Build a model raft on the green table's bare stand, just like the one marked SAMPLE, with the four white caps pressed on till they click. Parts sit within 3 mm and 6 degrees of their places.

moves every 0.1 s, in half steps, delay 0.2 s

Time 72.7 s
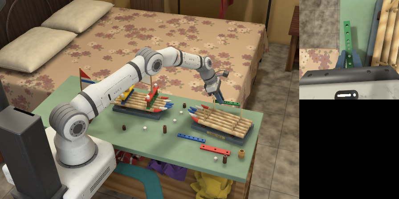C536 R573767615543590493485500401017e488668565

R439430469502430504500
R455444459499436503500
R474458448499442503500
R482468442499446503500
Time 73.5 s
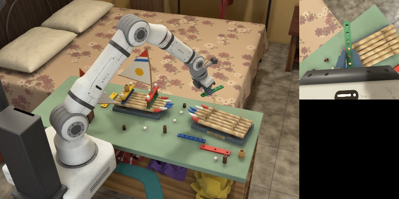C536 R557746595530591529567502426017e479632541

R492514449501464497500
R495522469499480498500
R497522488500490500500
R496518497500496500500
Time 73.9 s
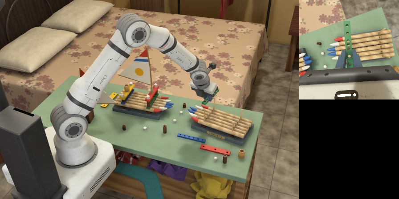C536 R555747585524590536583501444017e481631534

R499512498
hold
hold
hold
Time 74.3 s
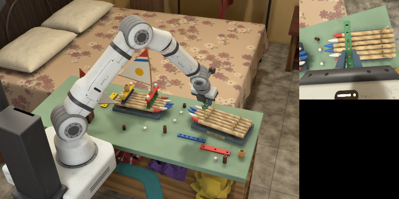C536 R555751584523590537584501446017e483632534

R501506502
R502514504500498500500
R502516504
R500512500
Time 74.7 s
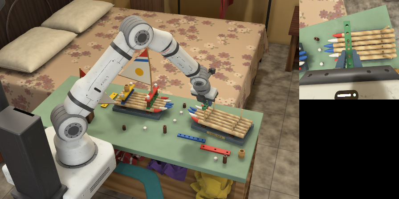C536 R555752584523590537585501447017e484633534

R499510498
R499514498
R500518500
R500524500
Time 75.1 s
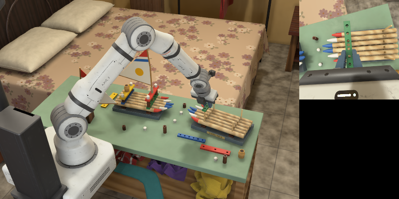C536 R555756584523590537585501447017e485634535

R502534499
R501544497
R499548498
R499548498
